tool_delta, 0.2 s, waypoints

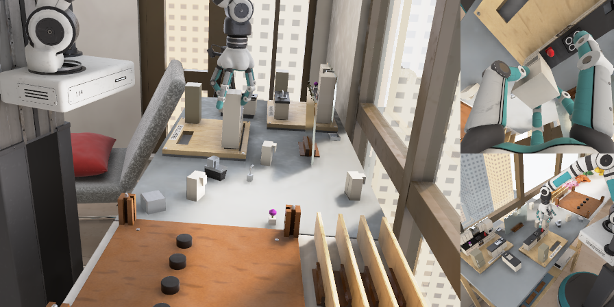R 24 355 1323, -1 100 1, 100 1 -9, 51, tips 0 -35 146, 89 -29 145, 20 26 147, -20 27 146, -100 -32 140. Base. Camera 518, 1 37 93, 100 -4 0

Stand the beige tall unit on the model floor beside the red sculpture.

R500500501500500500498t500500500i500500500m500501500r500501501l500500500 B500500500
